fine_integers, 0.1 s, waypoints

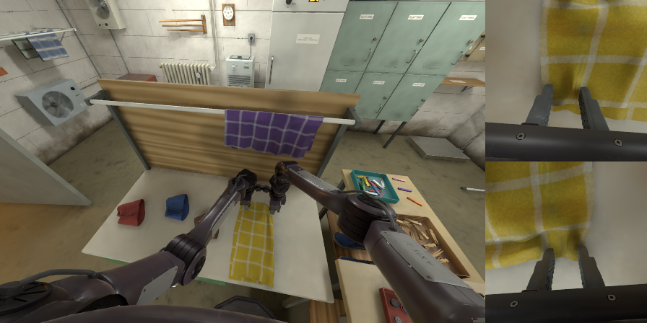R 559 -76 814, 0 0 -100, 100 -5 0, 28. L 566 55 814, 1 0 -100, -100 5 -1, 32. Base. Head 9 45. Camera 137 12 1550, 70 11 -71, 15 -99 0
55931,-7555,81368,-22725,-21685,-90,2838,56647,5536,81381,-21680,22696,-87,3199,0,0,0,1489,7793

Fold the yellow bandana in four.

55407,-7548,81061,-22721,-21676,2,2324,56133,5591,80899,-21778,22682,46,2843,-5,27,-4,1519,7731
